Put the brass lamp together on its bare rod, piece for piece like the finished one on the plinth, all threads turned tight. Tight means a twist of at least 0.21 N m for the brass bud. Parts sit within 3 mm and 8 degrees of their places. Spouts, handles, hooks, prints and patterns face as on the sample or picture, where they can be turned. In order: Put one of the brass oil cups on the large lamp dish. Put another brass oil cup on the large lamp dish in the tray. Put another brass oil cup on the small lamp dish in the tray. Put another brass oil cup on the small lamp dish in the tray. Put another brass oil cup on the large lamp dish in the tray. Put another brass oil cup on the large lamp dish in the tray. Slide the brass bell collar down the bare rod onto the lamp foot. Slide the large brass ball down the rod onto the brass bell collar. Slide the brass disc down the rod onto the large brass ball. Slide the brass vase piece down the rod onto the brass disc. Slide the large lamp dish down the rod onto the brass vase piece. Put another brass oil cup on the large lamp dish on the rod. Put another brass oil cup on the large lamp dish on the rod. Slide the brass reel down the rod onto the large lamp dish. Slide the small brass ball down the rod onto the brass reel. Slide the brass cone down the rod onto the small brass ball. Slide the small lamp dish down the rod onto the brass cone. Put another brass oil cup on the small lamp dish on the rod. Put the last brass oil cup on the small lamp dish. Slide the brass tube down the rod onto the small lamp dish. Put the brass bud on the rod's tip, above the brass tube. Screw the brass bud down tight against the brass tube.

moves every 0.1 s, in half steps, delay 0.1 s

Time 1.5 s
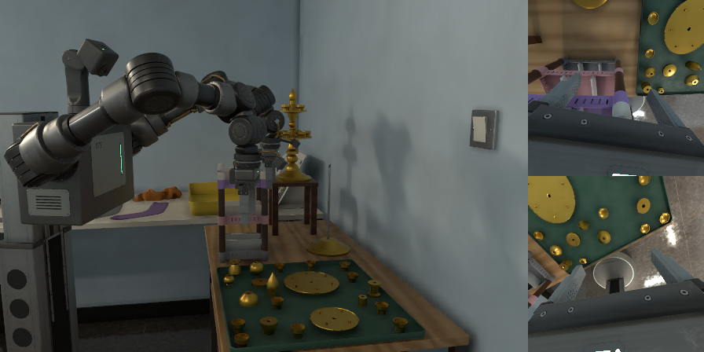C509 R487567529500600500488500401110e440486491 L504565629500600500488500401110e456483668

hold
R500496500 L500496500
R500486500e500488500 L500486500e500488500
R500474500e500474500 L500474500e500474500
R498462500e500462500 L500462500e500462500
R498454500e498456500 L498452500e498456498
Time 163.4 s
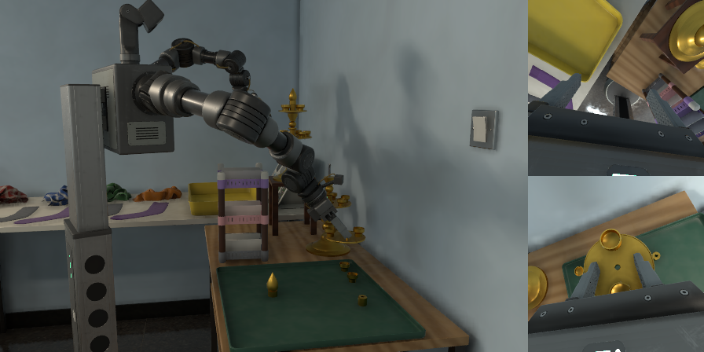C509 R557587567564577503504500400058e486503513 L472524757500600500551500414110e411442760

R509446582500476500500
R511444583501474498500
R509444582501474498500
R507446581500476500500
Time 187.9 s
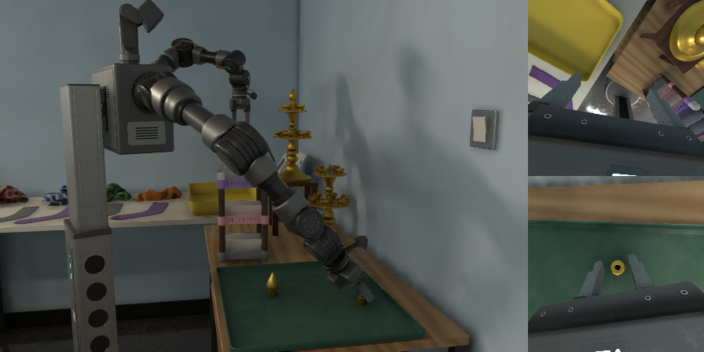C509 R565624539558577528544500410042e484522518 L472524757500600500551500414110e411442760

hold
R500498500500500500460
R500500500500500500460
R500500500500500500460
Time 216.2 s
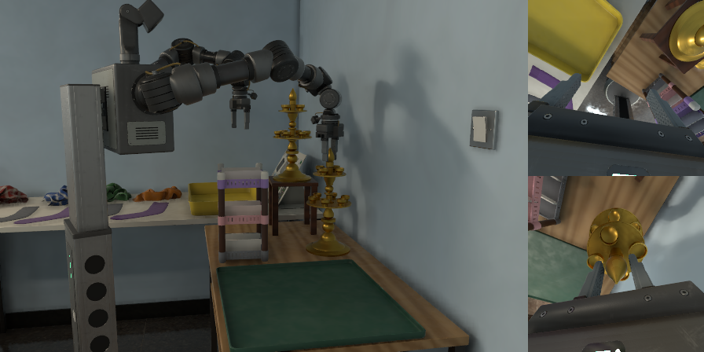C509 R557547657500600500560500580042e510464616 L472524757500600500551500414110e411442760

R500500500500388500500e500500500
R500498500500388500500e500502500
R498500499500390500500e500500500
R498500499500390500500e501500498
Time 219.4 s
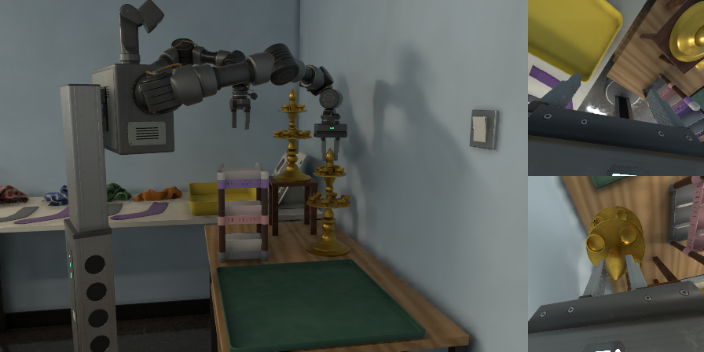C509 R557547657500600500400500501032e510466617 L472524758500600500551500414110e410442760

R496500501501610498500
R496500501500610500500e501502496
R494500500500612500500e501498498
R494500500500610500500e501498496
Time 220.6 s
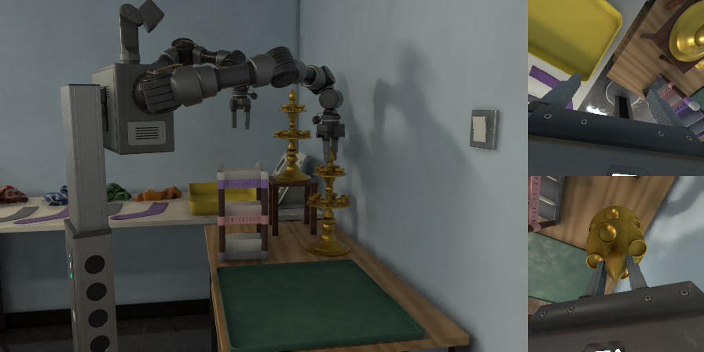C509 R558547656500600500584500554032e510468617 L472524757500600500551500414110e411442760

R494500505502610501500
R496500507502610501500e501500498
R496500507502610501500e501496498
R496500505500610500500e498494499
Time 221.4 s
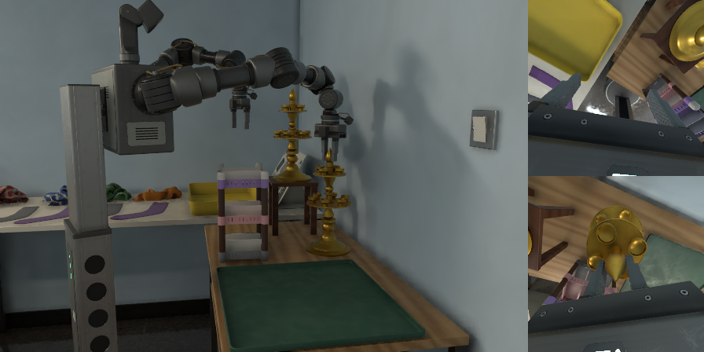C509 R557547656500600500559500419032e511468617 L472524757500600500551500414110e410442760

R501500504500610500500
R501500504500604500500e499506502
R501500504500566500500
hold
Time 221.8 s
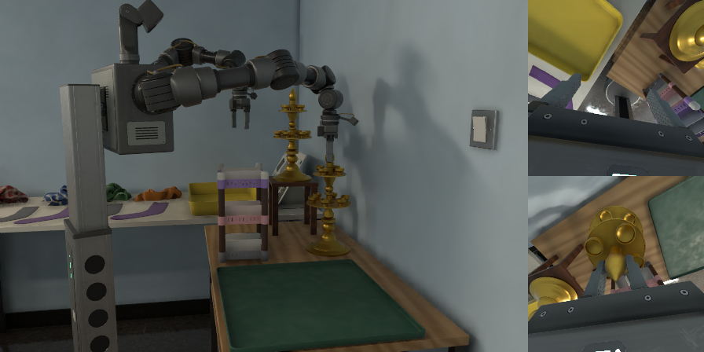C509 R557548657500600500477500403032e511470617 L472524757500600500551500414110e410442760

hold
hold
R499500502501498498510
hold
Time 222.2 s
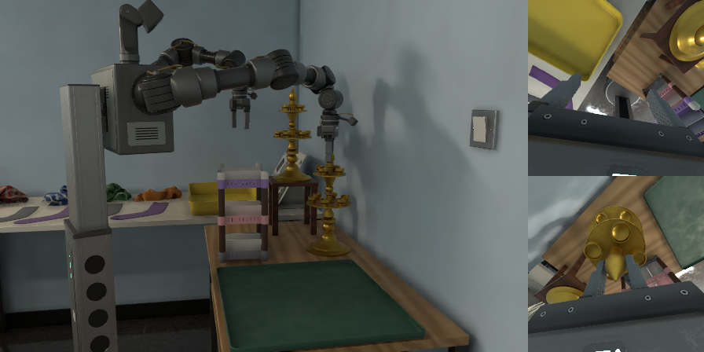C509 R557548657500600500472500404032e511470617 L472524757500600500551500414110e410442760

hold
R500498500500500500500
R500498500500492500500
R500498500500454500500
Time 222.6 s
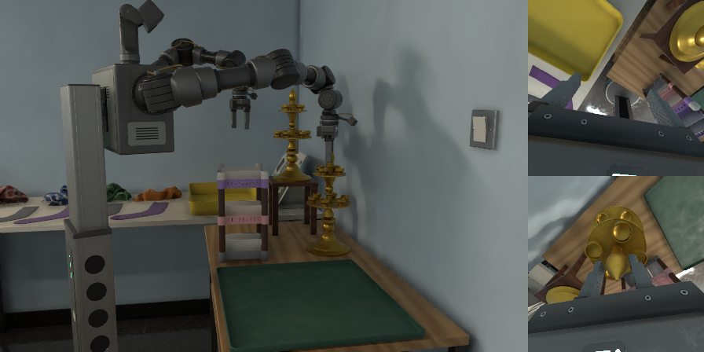C509 R557548657500600500473500404042e511470617 L472524758500600500551500414110e410442760

R500500500500414500500
R501500498500394500500
R501500498500390500500
R500498500500388500500
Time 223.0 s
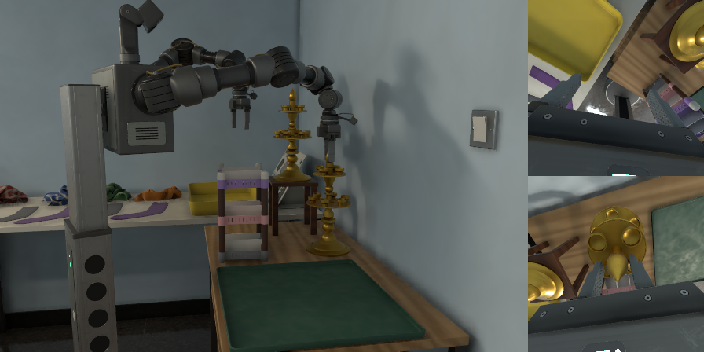C509 R557548657500600500524500403042e511467616 L472524757500600500551500414110e410442760

R498500499500388500500
R498500499500390500500e498490499
R500500500500390500500e499498502
R500500500500390500500e500500500
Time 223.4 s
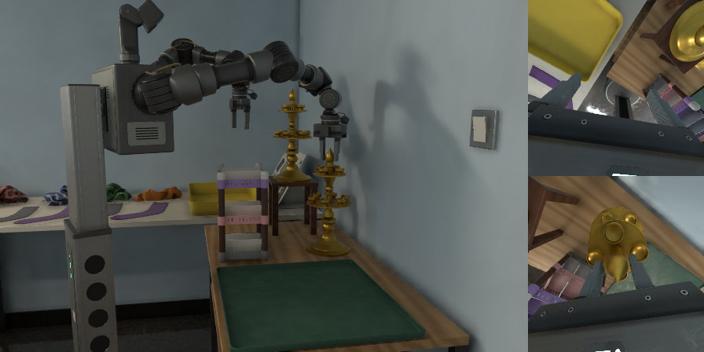C509 R557547657500600500592500460042e510464616 L472524757500600500551500414110e410442760

R500500500500388500500e500502500
R500500500500390500500e499502502
R500500500500390500500e499502502
R500498500501390498500e502502501
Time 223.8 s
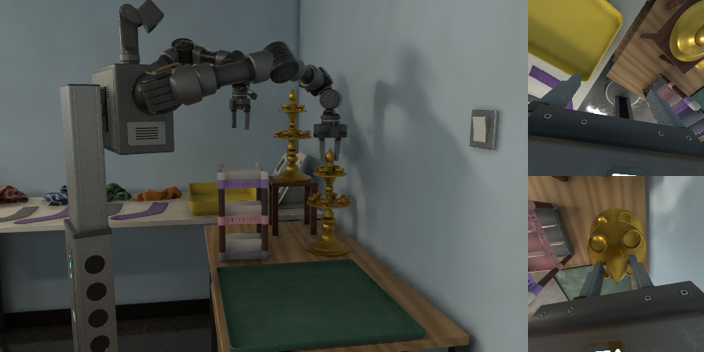C509 R557548657500600500592500540042e510464616 L472524757500600500551500414110e410442760

R500500500501390498500
R498500499500388500500e500498500
R498500499500390500500e501506502
R500500500500390500500
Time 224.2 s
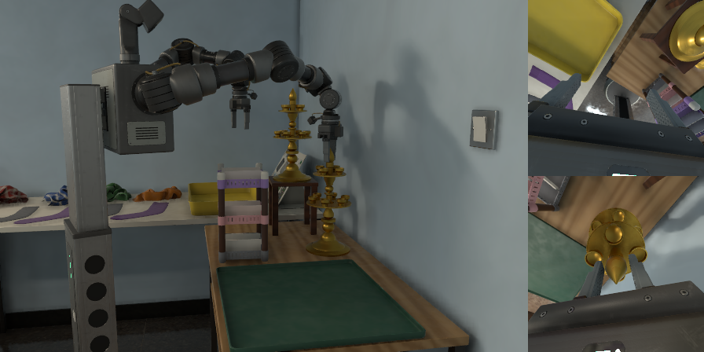C509 R557547657500600500535500594042e510464616 L472524757500600500551500414110e411442760

R500500500500388500500e499500502
R500498500500388500500
R500500500501388498500e502504499
R500498500501390498500
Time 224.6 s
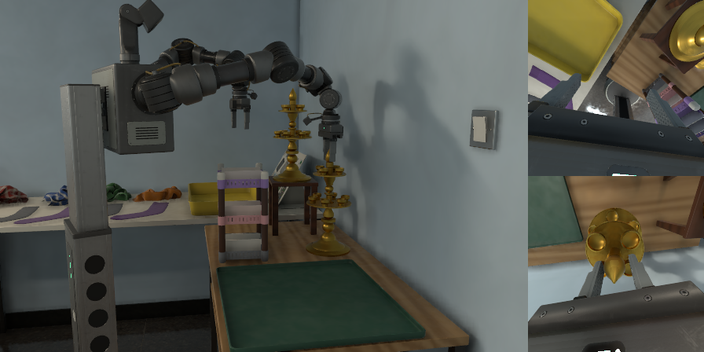C509 R557548657500600500464500593042e510464616 L472524758500600500551500414110e411442760

R501500498500390500500e500502500
R498500499500388500500e501504502
R500500500500390500500e501506502
R500498500500388500500e500500500
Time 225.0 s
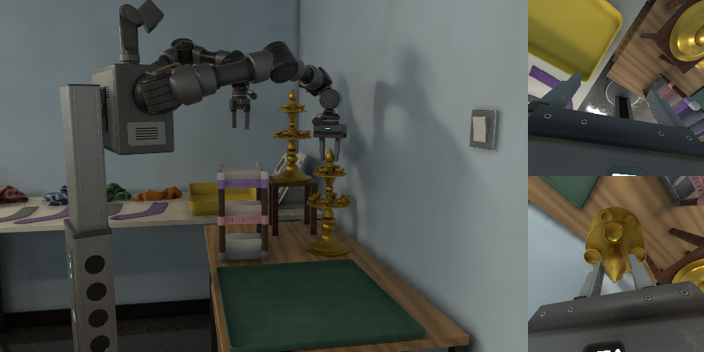C509 R557548657500600500408500539042e510464616 L472524757500600500551500414110e410442760

R498500499500388500500e500500500
R498500499500388500500
R500500500500390500500e498494501
R500498500500388500500
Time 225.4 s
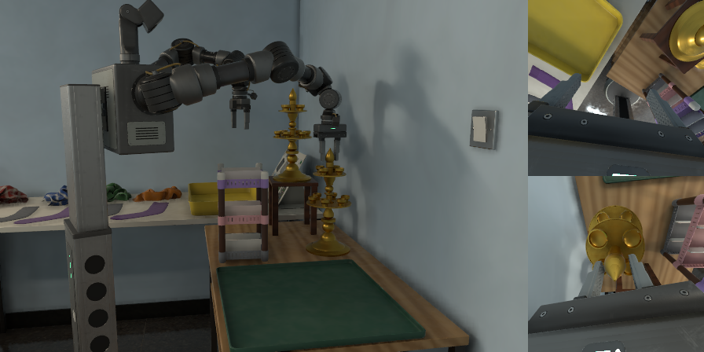C509 R557548657500600500408500460042e510464616 L472524757500600500551500414110e410442760

R500500500500396500500
R500498500500434500500
R498500499500476500500
hold
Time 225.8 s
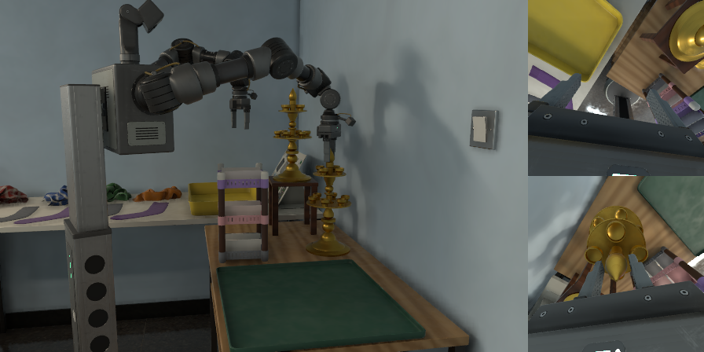C509 R557547657500600500457500410042e509461616 L472524757500600500551500414110e410442760

R501500498500502500460
R502498501500502500460
R500500500500500500460
hold
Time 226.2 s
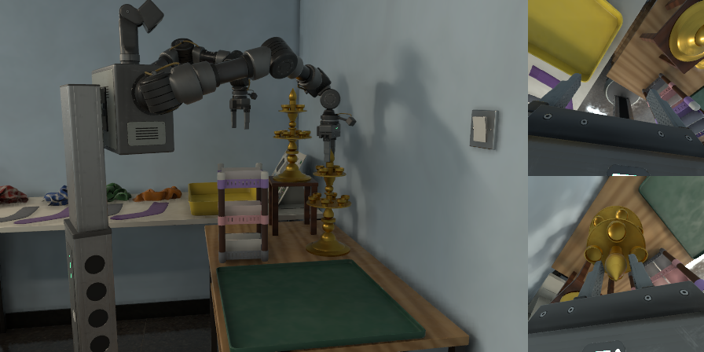C509 R557547657500600500456500410034e509461616 L472524757500600500551500414110e411442760

R499500502500500500490
R499500502500500500490
R499500502500508500490
R499500502500546500500
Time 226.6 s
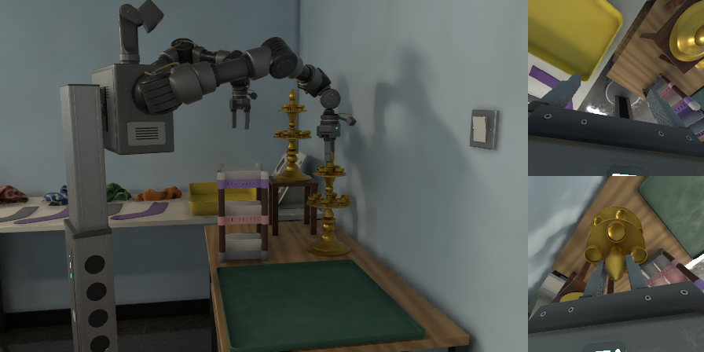C509 R557547657500600500456500410032e508461617 L472524757500600500551500414110e411442760

R499500502500586500500
R500500500500606500500
R500500500500610500500
R498500499500612500500
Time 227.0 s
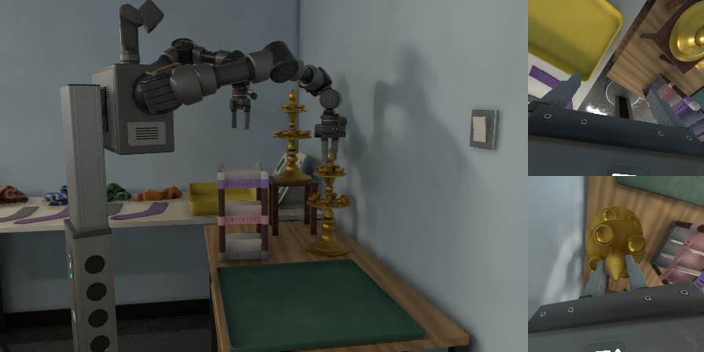C509 R557547657500600500408500462032e510465617 L472524758500600500551500414110e410442760

R498500499501610498500
R498500499501610498500e504508493
R496500501500612500500
R496500501500610500500e501504496
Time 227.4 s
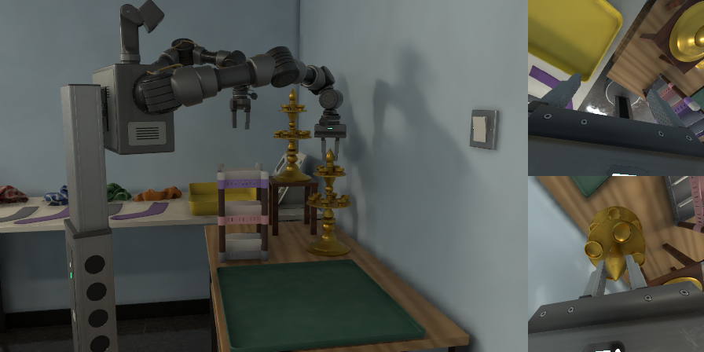C509 R558547657500600500409500541032e510468617 L472524758500600500551500414110e410442760

R496500501500610500500e501500496
R494500500500610500500e501496496
R494500500500612500500e501498496
R494500500500612500500e501498498
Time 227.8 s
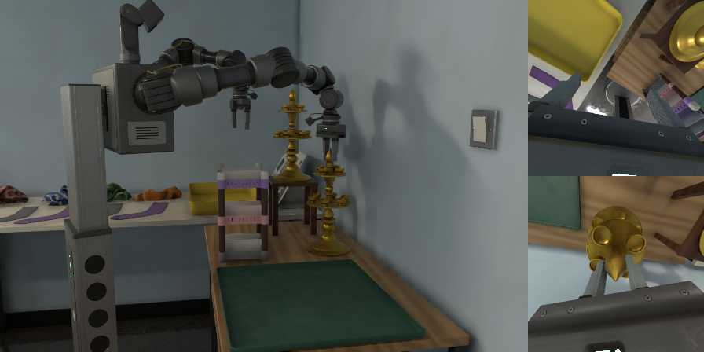C509 R558548657500600500467500595032e511468617 L472524757500600500551500414110e411442760

R493500502500610500500e500502500
R493500502500608500500e500502500
R493500502500610500500e500500500
R493500504500610500500e499494498
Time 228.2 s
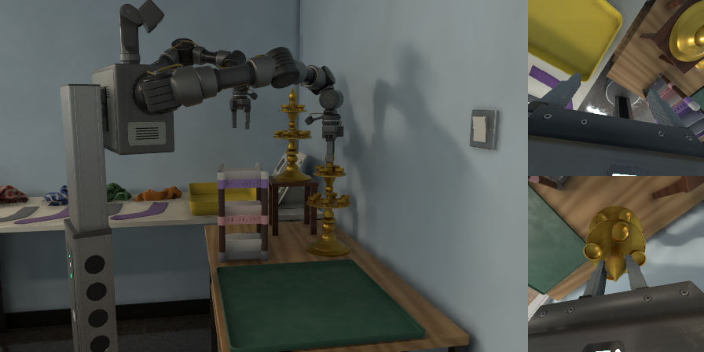C509 R558548656500600500537500593032e511468617 L472524757500600500551500414110e411442760

R493500504502610501500
R494500505502608501500e501498498
R494500505502610501500
R494500505500610500500e500502500
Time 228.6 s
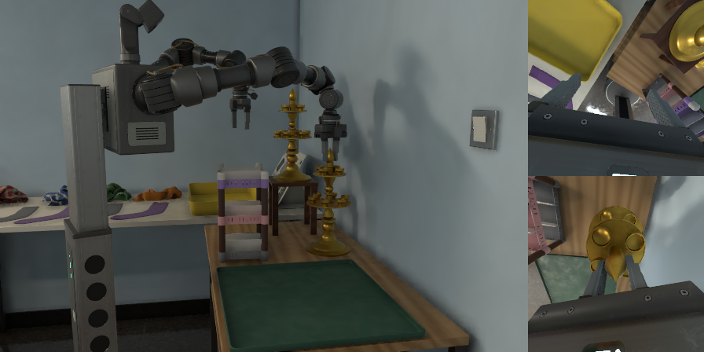C509 R557548656500600500593500537032e511468616 L472524757500600500551500414110e411442760

R496500505500610500500e499500502
R496500505502610501500e500496500
R496500505500610500500e499496498
R498500506500610500500e498496499
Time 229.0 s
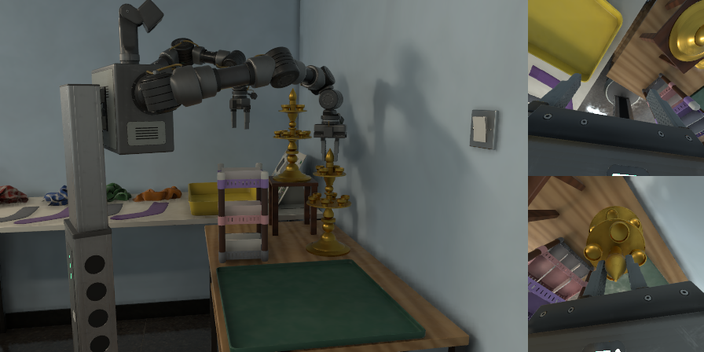C509 R557548656500600500591500458032e511468617 L472524757500600500551500414110e411442760

R498500506500610500500
R498500506501610498500e501506502
R498500506501612498500
R499500504500610500500e500504500
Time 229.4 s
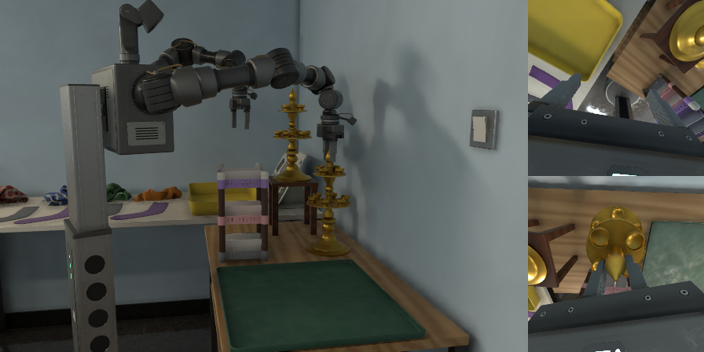C509 R557548656500600500531500405032e511469617 L472524757500600500551500414110e410442760

R499500504500602500500
R499500504500564500500
hold
R499500502
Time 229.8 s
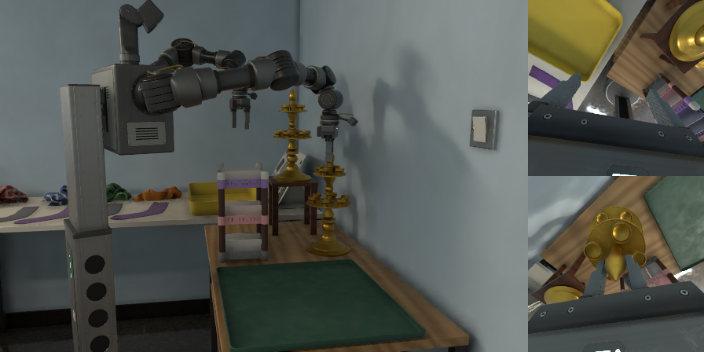C509 R557548657500600500473500404032e511471617 L472524757500600500551500414110e410442760

hold
R499500502500500500510
hold
hold
hold
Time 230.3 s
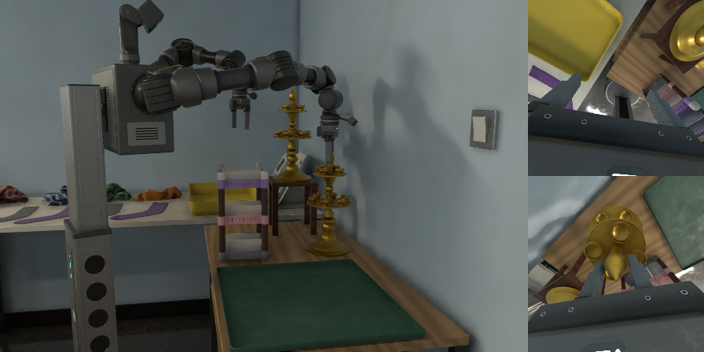C509 R557548657500600500472500404042e511471617 L472524757500600500551500414110e410442760

R500500500500492500500
R500500500500456500500
R500498500500418500500
R500498500501400498500e498474491
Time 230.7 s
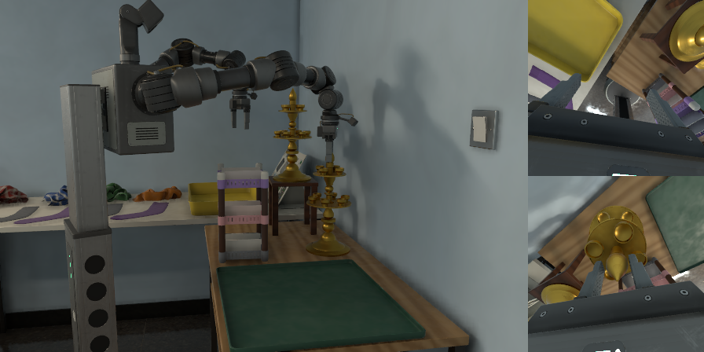C509 R557548657500600500485500401042e511470618 L472524757500600500551500414110e410442760

R498500499500396500500
R499500498500396500500
R500500500500396500500
R500500500500396500500e498490499
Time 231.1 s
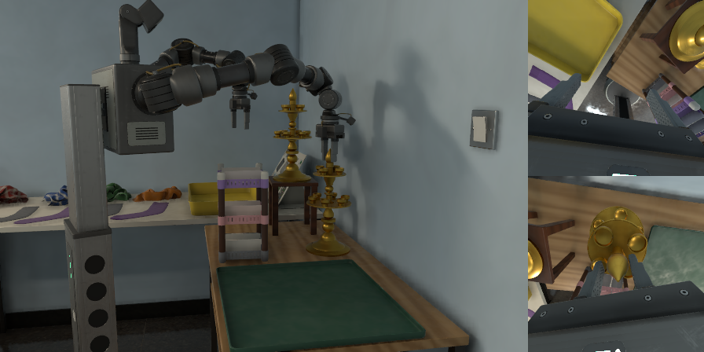C509 R557548657500600500564500423042e510465616 L472524757500600500551500414110e410442760

R500500500500396500500e500498500
R500500500500396500500e501500498
R500500500500394500500e500500500
R500498500500396500500e500500500
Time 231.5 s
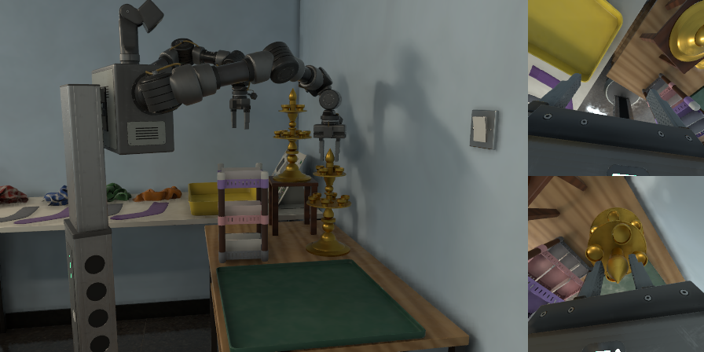C509 R557548657500600500599500490042e510464616 L472524757500600500551500414110e411442760

R500498500500396500500e500502500
R498500499500396500500
R498500499500396500500e501500498
R500498500500394500500
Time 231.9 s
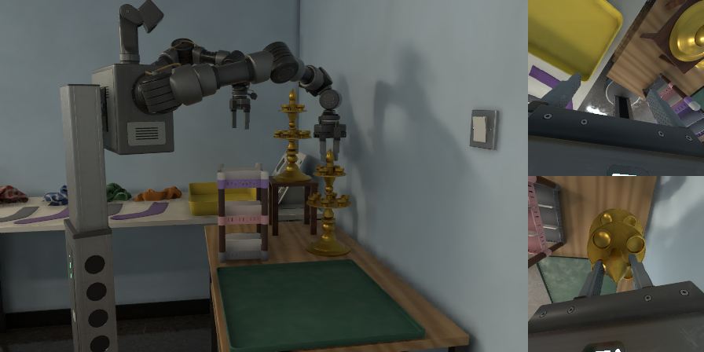C509 R557548657500600500585500553042e510464616 L472524757500600500551500414110e410442760

R501500498500396500500e501504502
R500500500500394500500e500502500
R500500500500396500500e501504498
R500500500500396500500e500502500
